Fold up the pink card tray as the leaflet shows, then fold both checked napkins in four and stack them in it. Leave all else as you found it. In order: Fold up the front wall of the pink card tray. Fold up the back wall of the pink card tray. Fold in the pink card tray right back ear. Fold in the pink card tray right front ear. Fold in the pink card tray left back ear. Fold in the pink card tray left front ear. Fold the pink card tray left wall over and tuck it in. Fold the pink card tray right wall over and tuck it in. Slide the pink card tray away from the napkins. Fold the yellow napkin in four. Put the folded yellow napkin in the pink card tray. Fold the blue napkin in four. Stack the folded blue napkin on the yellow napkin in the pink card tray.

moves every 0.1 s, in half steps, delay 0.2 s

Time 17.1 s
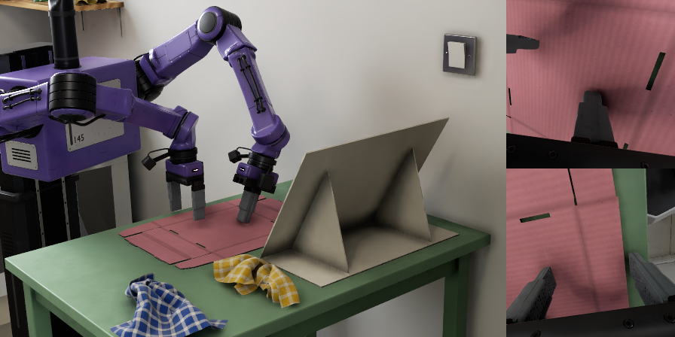C516 R457669722502600497440504580094e409582663 L489670714467591474573542554000e479563781

hold
R504504499
hold
hold
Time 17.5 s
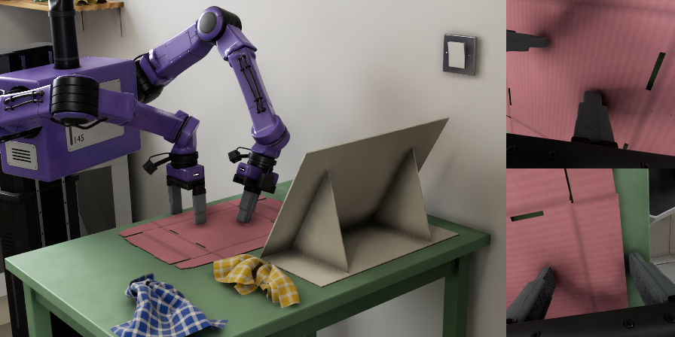C516 R457670723502600497440503580094e409583663 L489670714467591474573542554000e479563781

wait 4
R505504496
R507504496
R509504495
R508504493
R506504494
R506502494
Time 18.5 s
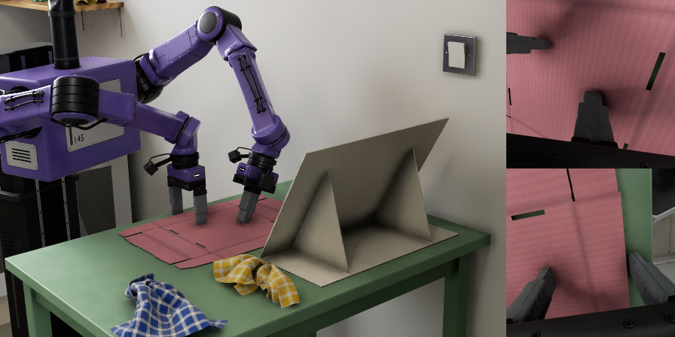C516 R458671722502600497440503580094e409583663 L489670714467591474573542554000e479563781

R506502494
R506502494
R508502491
hold
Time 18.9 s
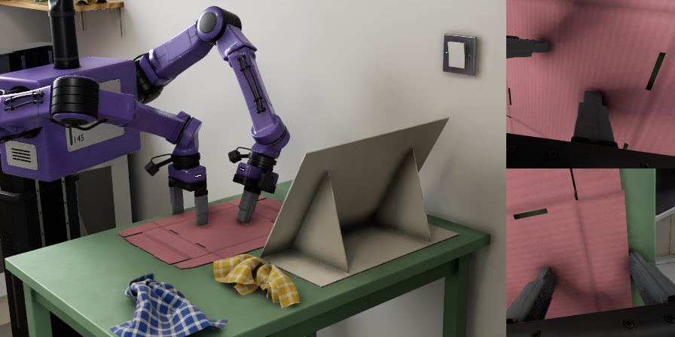C516 R458671722502600498440503580094e409583662 L489670714467591474573542554000e479563781

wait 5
R508500493
R508496491
R508490491
R509486491
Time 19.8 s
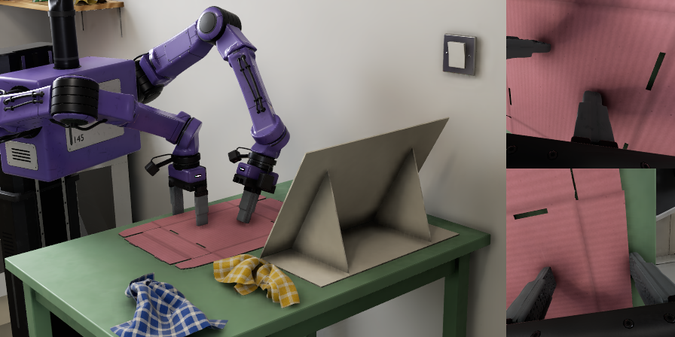C516 R458671722502600498439503580094e409583662 L489670714467591474573542554000e479563781

R511482490
R513480487
R513480487
R515480487
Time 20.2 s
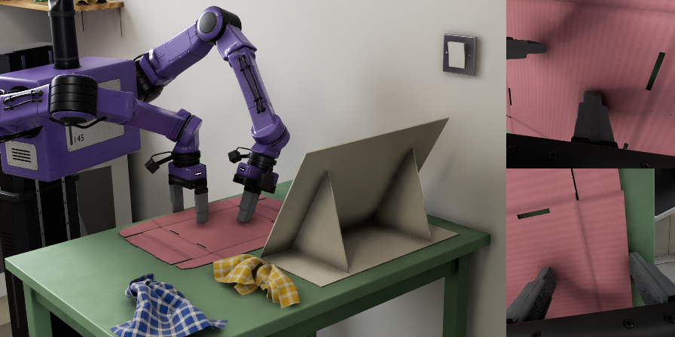C516 R458668721501600498439503579094e408582662 L490670713467591473573542554000e479563781

R511482490
R511484490e494498494
R511486488
R511492488
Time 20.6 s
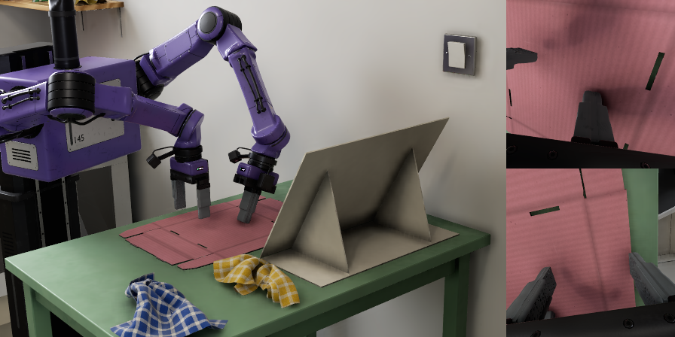C516 R460664719502600498440503580094e407580661 L490670713467591474573542554000e479563781

hold
R505498496
R504500499
hold
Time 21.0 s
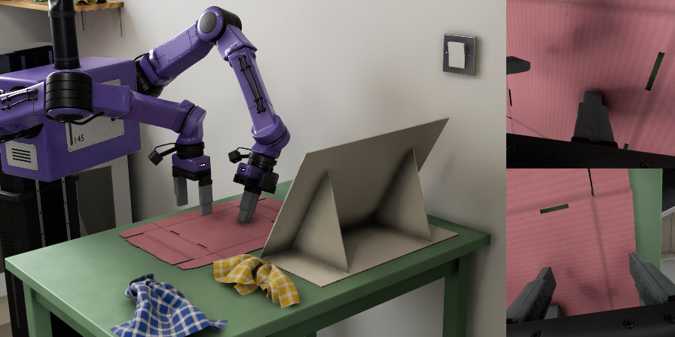C516 R461663718502600498440503580094e407580661 L490670713467591474573542554000e479563781

hold
R500504500
R497508503
R491514511
R487522517500498500500
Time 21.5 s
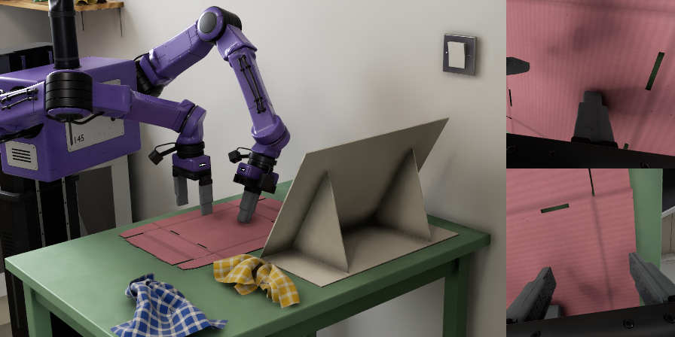C516 R461663718502600498440503580094e407580661 L490670713467591474573542554000e479563781

R485526520
R489528516
R493528511
R497524505501498502500e507516502
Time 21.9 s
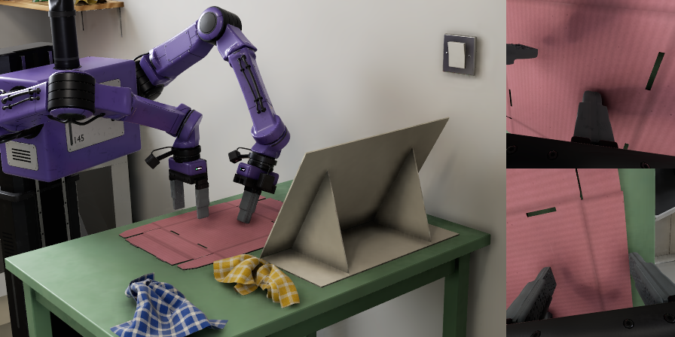C516 R458667721502600497439504579094e408581662 L490670713467591474573542554000e479563781

R501518502e507516502
R504512499e504512499
R504510499500500500500
R502510499
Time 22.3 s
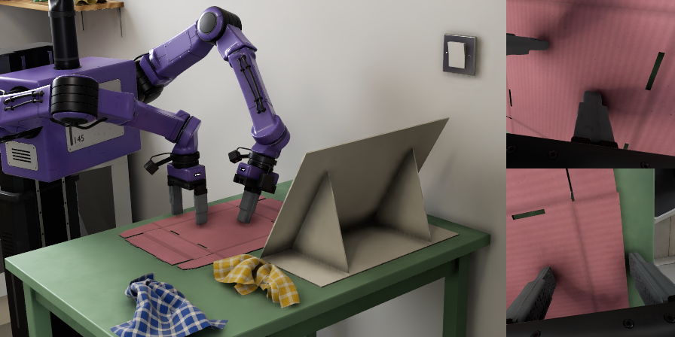C516 R458670722502600497438503579094e409583662 L490670713467591474573542554000e479563781

R502508499
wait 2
R504508494
R506508494
R508506491
R511506488
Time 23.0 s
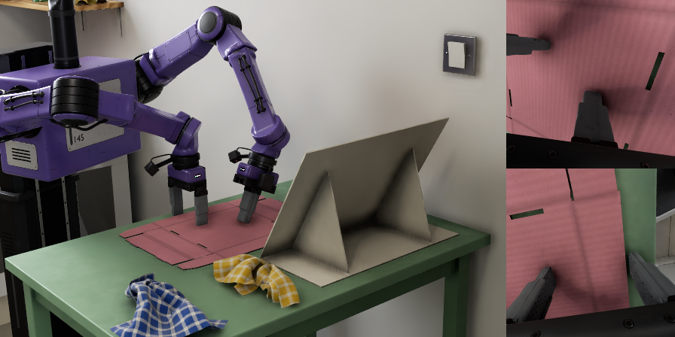C516 R458671722502600498438503579094e409583662 L490670713467591473573542554000e479563781

R510508486
R509508489
R509508489
hold
